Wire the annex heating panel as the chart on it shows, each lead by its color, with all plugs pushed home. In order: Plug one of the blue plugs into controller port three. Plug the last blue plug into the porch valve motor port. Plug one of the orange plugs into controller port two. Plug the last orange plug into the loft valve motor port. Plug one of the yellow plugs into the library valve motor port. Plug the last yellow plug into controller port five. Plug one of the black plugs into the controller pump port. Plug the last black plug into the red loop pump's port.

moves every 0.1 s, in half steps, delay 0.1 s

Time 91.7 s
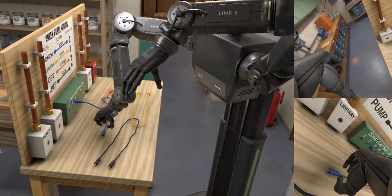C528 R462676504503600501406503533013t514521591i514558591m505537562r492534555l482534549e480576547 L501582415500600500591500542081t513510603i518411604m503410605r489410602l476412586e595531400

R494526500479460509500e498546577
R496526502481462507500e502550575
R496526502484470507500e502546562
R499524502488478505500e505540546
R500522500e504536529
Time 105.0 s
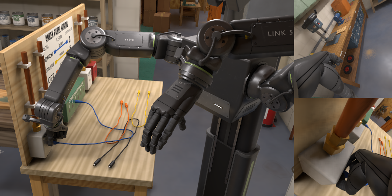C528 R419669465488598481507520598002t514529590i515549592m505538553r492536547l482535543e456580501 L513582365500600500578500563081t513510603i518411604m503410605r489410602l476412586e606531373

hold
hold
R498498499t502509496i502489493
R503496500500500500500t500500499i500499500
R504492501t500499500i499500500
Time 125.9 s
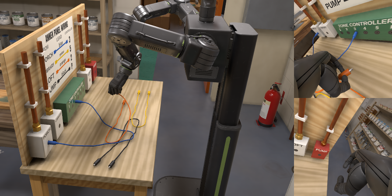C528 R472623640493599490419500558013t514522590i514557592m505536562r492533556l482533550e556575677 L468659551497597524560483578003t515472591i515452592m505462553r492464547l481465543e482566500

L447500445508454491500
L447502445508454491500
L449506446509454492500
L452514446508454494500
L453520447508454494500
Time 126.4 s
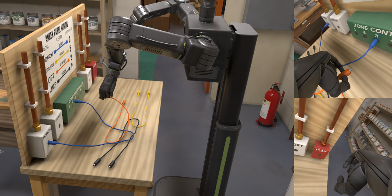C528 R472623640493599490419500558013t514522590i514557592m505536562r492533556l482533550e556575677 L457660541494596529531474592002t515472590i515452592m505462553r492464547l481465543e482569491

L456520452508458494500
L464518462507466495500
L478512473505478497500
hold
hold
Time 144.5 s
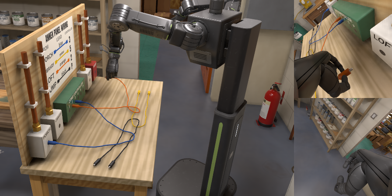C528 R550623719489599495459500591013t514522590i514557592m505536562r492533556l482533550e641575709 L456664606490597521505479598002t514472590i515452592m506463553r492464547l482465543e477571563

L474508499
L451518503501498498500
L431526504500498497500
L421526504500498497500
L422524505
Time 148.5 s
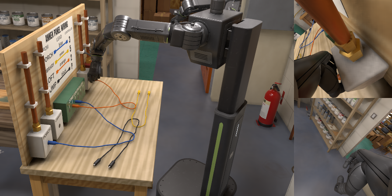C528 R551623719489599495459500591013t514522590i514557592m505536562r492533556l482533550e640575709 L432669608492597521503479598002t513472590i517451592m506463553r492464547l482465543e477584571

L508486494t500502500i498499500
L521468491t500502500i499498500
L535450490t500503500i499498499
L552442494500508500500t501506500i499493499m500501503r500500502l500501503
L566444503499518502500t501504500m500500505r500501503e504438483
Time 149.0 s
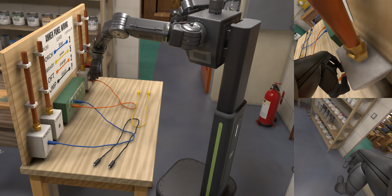C528 R550623719489599495459500591013t514522590i514557592m505536562r492533556l482533550e641575709 L435664607491597521503479598008t512475590i515448592m506463553r492464547l482465543e476577567

L571460516497530503500t501502500m500500506r500502504l501502505e508446491
L573474525497540503500t501500500m500500505r500501505l500500503e509456505
L572486532497546503500m500500504l500500502
L571492537496550505500r500500503l500500501
L573494538496550505500m500500502r500500502l501501502
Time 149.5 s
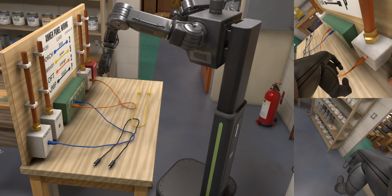C528 R550623719489599495459500591013t514522590i514557592m505536562r492533556l482533550e641575709 L449658612494597522526481595013t514478590i514442592m506463561r492466553l482466548e478568566

L573494538498550506500
L573494538498552506500
L571494537498552506500
L570494538496552505500
L570496538496550505500
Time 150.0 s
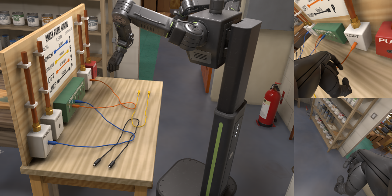C528 R550623719489599495459500591013t514522590i514557592m505536562r492533556l482533550e641575709 L463657620497598521558485580013t514478590i514442592m506463562r492466555l482467550e480564572

L570496538498552506500
L571496537499552504500
L571494537499552504500
L571494537498550506500e522484542
L570494538498550506500
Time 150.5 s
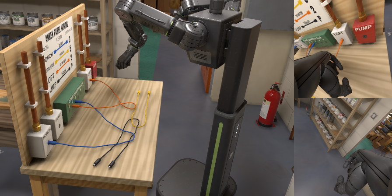C528 R550623719489599495459500591013t514522590i514557592m505536562r492533556l482533550e641575709 L477656628501598519583489554013t514478590i514442592m506463562r492466555l482467550e484561579

L570496538498552506500
L570496538498552506500
L571494537498552506500
L571494537496552505500
L571494537496552505500e511512528
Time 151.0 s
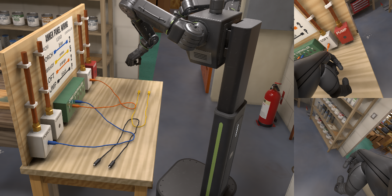C528 R550623719489599495459500591013t514522590i514557592m505536562r492533556l482533550e641575709 L491655636503599517597494522013t514478590i514442592m506463562r492466555l482467550e488558587

L570494538498550506500e509514526
L568496537499550504500
L568496537499550504500
L568496537499550504500
L564496533498546506500
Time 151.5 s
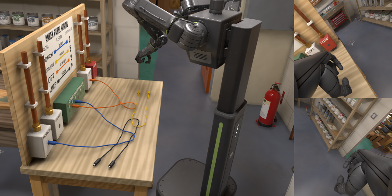C528 R550623719489599495459500591013t514522590i514557592m505536562r492533556l482533550e641575709 L505654644504599513599497487013t514478590i514442592m506463562r492466555l482467550e492560593

L555496528499540504500
L538496517500526503500
hold
L507498501500506500500
hold
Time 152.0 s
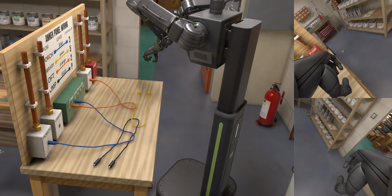C528 R550623719489599495459500591013t514522590i514557592m505536562r492533556l482533550e641575709 L514654649504599511594500467013t514478590i514442592m506463562r492466555l482467550e495560597

hold
hold
B500501501
B498506510
B493515526
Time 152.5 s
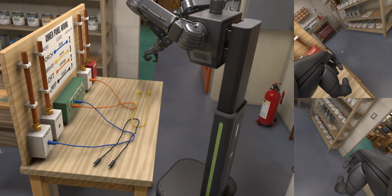C528 R549624718489599495458500591013t514522590i514557592m505536562r492533556l482533550e639575708 L513654648504599511594500467013t514478590i514442592m506463562r492466555l482467550e494559595

B488525543
B486533555
B485536561
B485534558
B487528548
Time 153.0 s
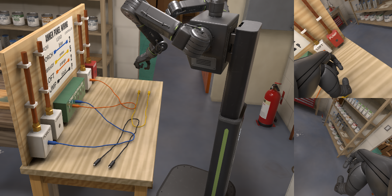C528 R520623686491599493441500581013t514522590i514557592m505536562r492533556l482533550e611575696 L498654610502599512599499486013t514478590i514442592m506463562r492466555l482467550e491559556

B491519533
B496509516
hold
hold
hold
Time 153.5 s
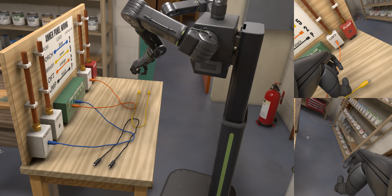C528 R513624677491599492436500577013t514522590i514557592m505536562r492533556l482533550e603575691 L497654600501599512600500492013t514478590i514442592m506463562r492466555l482467550e492560545

hold
hold
hold
hold
hold
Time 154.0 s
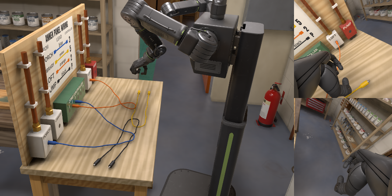C528 R513623677491599492436500577013t514522590i514557592m505536562r492533556l482533550e603575691 L497654599501599512600500492013t514478590i514442592m506463562r492466555l482467550e492559545

L501512498
L501530498
L501558498
L503582503502502501500e486578522
L503592503e481596513
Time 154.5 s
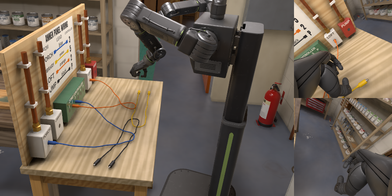C528 R513623677491599492436500577013t514522590i514557592m505536562r492533556l482533550e603575691 L496661600501599512600500492013t514478590i514442592m506463562r492466555l482467550e491566547

L503586503e485592511
L503560500
hold
L503512497
hold
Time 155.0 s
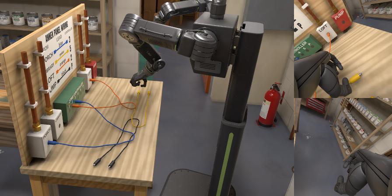C528 R513623677491599492436500577013t514522590i514557592m505536562r492533556l482533550e603575691 L497673601501599512600500491013t514478590i514442592m506463562r492466555l482467550e489578549

hold
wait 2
L502506501
L503516503
L505532507500498500500e497538503
L504542508e496560502
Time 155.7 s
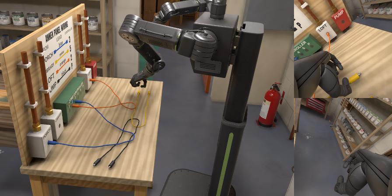C528 R513623677491599492436500577013t514522590i514557592m505536562r492533556l482533550e603575691 L497675601501599512600500491013t514478590i514442592m506463562r492466555l482467550e489580549

L504544508500496500500e500562503
L503540505
L503532503
L500522500
L501514498
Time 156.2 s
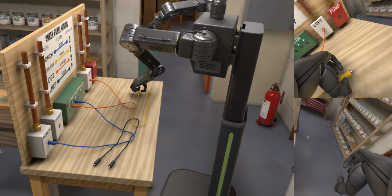C528 R513623677491599492436500577013t514522590i514557592m505536562r492533556l482533550e603575691 L497683603501599512600500493013t514478590i514442592m506463562r492466555l482467550e489589550

hold
hold
hold
hold
Lt501495501i501505500
hold
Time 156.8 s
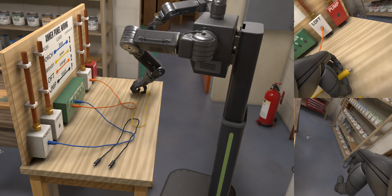C528 R513623677491599492436500577013t514522590i514557592m505536562r492533556l482533550e603575691 L497684603501599512600500493011t514477590i515444592m506463562r492466555l482467550e489590550

Li500505500
Lt500498500i500505500
Li500505500
Lt500502499i500502499
Lt500500498i500502498m500500499
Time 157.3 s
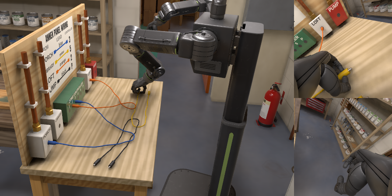C528 R513623677491599492436500577013t514522590i514557592m505536562r492533556l482533550e603575691 L497684603501599512600500493005t514474591i515450592m506463562r492466555l482467550e489590550

Lt501497498i501503498m500500497r500500497l500500498
Lt500497498
Lt500496499i500504499m500500497
Li500504499m500500497r500500498l501500498
Lr500500498
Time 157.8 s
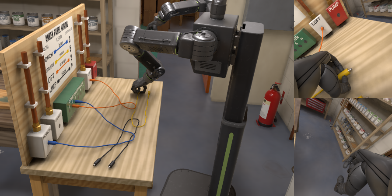C528 R513623677491599492436500577013t514522590i514557592m505536562r492533556l482533550e603575691 L497684603501599512600500493004t514474590i515451592m506463558r492466552l482467547e489590550

Lt501495499i501504498m500500497r500500498l500500498
Lr499500498l500500498
Li501505498m500500498
L501496498t501492497i501508496r500499499l500499499
L501488498t502486493i503514492
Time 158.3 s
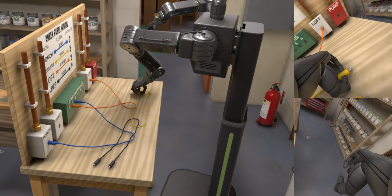C528 R513623677491599492436500577013t514522590i514557592m505536562r492533556l482533550e603575691 L497684603501599512600500493003t515473590i515452592m506463555r492466549l482467545e489590550

L501474496500498500500t502480488i504518487m500499499r500499499
L496452489501492498500l500499499
L493428481501484498500i504518487m500499499r500499499
L487406466503474497500t503481489m500500499r500499499l500499499
L482394453504464495500i504519487r500499499e491408458
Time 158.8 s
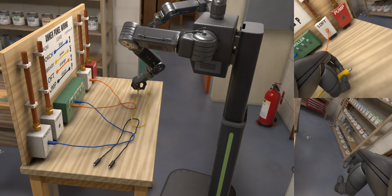C528 R513623677491599492436500577013t514522590i514557592m505536562r492533556l482533550e603575691 L496674601501599513600499500002t515472590i516452592m506462554r492464548l482465544e488583546

L473400435504458495500e493404449
L465418418504454495500e492420435
L455448399504452495500e491438424
L447472384504452495500e495438422
L443488373502452494500e496450415
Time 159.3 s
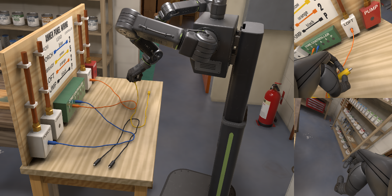C528 R513623677491599492436500577013t514522590i514557592m505536562r492533556l482533550e603575691 L489659585500599516595495530002t515472590i515452592m506462553r492464548l482465543e486567533

L441494369504452493500e498462407
L441498366504452493500
L439500364504452495500
L441500366504452495500
L441500366504452495500
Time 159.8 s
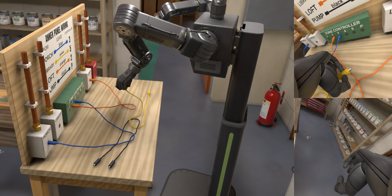C528 R513623677491599492436500577013t514522590i514557592m505536562r492533556l482533550e603575691 L476659559498598519580490559002t515472590i515452592m506462553r492464548l482465543e486562512

L441500366502452494500
L441500366502452494500e526514377
L442500367502452494500e532526375
L442500367504452495500e540532376
L442502367504452495500e543538387
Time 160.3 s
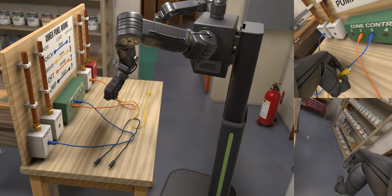C528 R513623677491599492436500577013t514522590i514557592m505536562r492533556l482533550e603575691 L464659533496598521556485581002t515472590i515452592m506462553r492464548l482465543e491565486

L442502367504452495500e546536400
L442500367504452495500e543536418
L441502369504452495500e544544424
L441508371504452495500e536550439
L446518378504454495500e529550454
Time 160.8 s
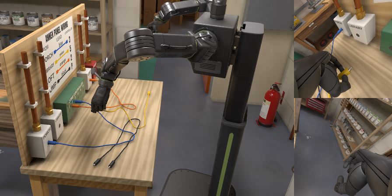C528 R513623677491599492436500577013t514522590i514557592m505536562r492533556l482533550e603575691 L452659507492597523526480594002t515472590i515452592m506462553r492464548l482465543e500574468

L454524390503460497500e518538473
L463524414501468498500e508526488
L477516447500480500500e498516499
hold
hold
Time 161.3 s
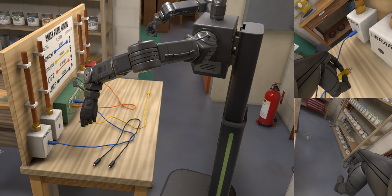C528 R513623677491599492436500577013t514522590i514557592m505536562r492533556l482533550e603575691 L445664491490597522506478597002t515472590i515452592m506462553r492464548l482465543e503579464

hold
hold
Lt502481490i505519486l500500499
hold
L502498501
L503498503
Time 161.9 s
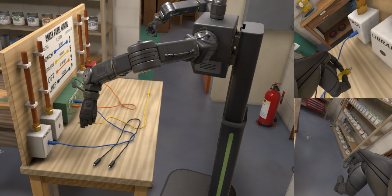C528 R513623677491599492436500577013t514522590i514557592m505536562r492533556l482533550e603575691 L444664491490597522506479598002t515472590i515452592m506462553r492464547l482465543e503579465

hold
hold
hold
L490504502
L475508502498502499500e480512520
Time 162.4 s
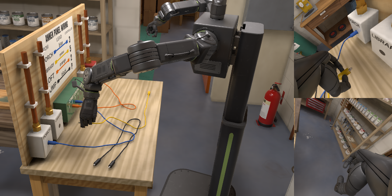C528 R513623677491599492436500577013t514522590i514557592m505536562r492533556l482533550e603575691 L444664492489597522506479598002t515472590i515452592m506462553r492464547l482465542e502579465

L451518505498506499500e467522535
L432526505498508499500e457524550
L423528508498508499500
L423524508500506500500
L437516507e467528548
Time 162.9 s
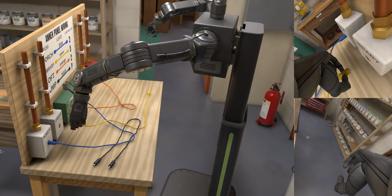C528 R513623677491599492436500577013t514522590i514557592m505536562r492533556l482533550e603575691 L432669493492597521509479597002t515472590i515452592m506462553r492464547l482465542e495583474

L455508504e478524532
L475502502e489518519
hold
L497498500499502502500
hold
